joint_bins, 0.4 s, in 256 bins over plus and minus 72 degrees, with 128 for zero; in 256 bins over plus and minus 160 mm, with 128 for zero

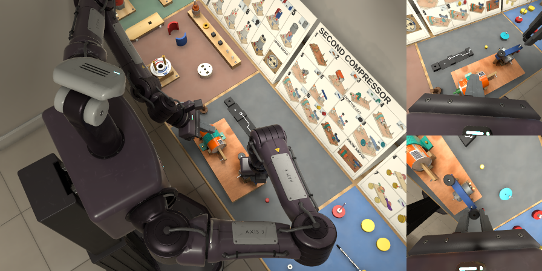R joints 86 34 -107 111 -73 -10 -73, 388 -108 118, 0 -1 -100, 87 -50 0, 24. L joints 67 65 -126 138 12 -51 -110, 341 104 121, 56 -32 -77, -49 -87 0, 0. Torso joints 831. Base. Camera 99 -461 1516, 14 37 -92, 87 -49 -7

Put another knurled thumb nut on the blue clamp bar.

128 125 128 128 128 128 130 1 128 128 128 128 128 128 128 0 128 128 128 128
